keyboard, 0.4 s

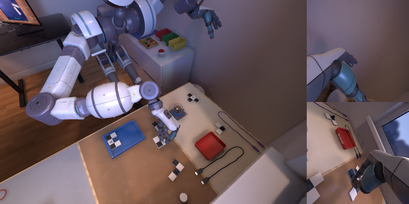R 31 641 284, -20 90 -38, 84 -4 -55, 0, tips 22 44 153, 24 72 155, 9 55 80. L 344 399 844, 58 75 -33, -50 0 -87, 119, tips 21 14 152, 30 -130 154, 6 -130 154. Base. Camera 720, -3 78 62, 100 3 0

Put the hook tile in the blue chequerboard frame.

R> a27 r4 w14 q16
